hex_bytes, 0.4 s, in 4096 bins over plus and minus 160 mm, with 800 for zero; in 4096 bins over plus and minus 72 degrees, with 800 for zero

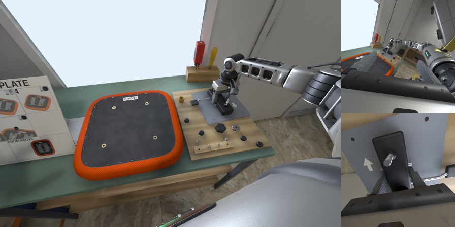R 251 481 488, 0 100 0, -97 0 -26, 56. L -346 97 42, 83 7 55, 55 -18 -82, 110. Base. Head -21 50. Camera 513, 0 77 64, 100 0 0

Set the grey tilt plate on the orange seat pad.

7F9801625800800800963800800800800800800000800800800800800
